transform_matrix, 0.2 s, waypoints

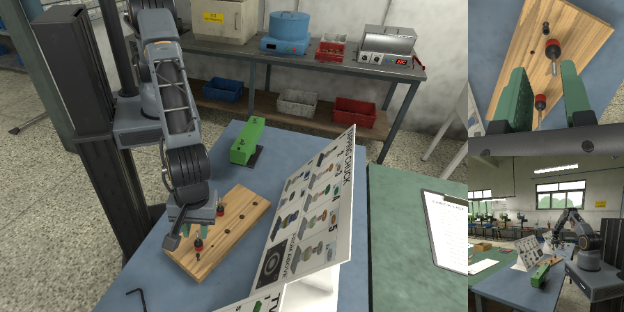R 98 -524 141, 0 1 -100, -95 32 0, 28. Base. Camera 80 -898 645, 21 75 -63, 97 -26 1
matrix: -0.325 -0.946 -0.001 0.098 -0.946 0.325 0.005 -0.524 -0.005 0.002 -1.000 0.141; gripper: 0.028
base: 0.000 0.000 0.000

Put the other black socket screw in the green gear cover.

matrix: -0.255 -0.967 -0.002 0.094 -0.967 0.255 0.003 -0.531 -0.002 0.003 -1.000 0.105
